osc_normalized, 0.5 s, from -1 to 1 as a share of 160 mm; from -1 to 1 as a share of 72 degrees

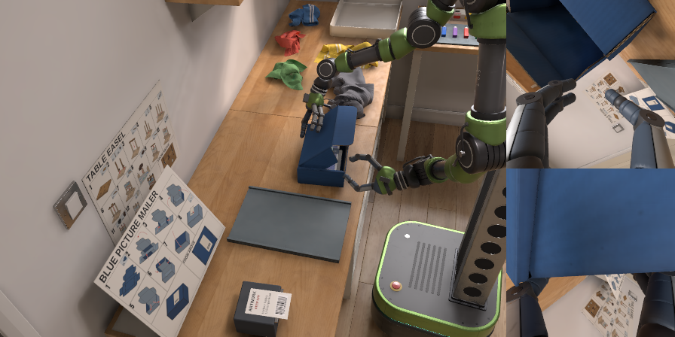R 557 -3 102, -5 85 -53, -57 41 71, 96, tips 0 -57 145, 12 56 146, -12 56 147. L 360 164 123, 99 -14 5, 14 74 -66, 42, tips 0 30 145, 12 -29 146, -12 -29 146. Base. Camera 138 1261 1221, 34 -64 -70, -92 -38 -10

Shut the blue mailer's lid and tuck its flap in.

[0.001, 0.002, -0.001, 0.000, 0.000, 0.000, -0.52, 0.000, 0.000, 0.000, 0.000, 0.000, 0.000, 0.000, 0.000, 0.000, -0.237, -0.378, 0.093, -0.181, 0.327, 0.194, 0.34, 0.000, 0.000, 0.000, 0.000, 0.000, 0.000, 0.000, 0.000, 0.000, 0.000, 0.000, 0.000]
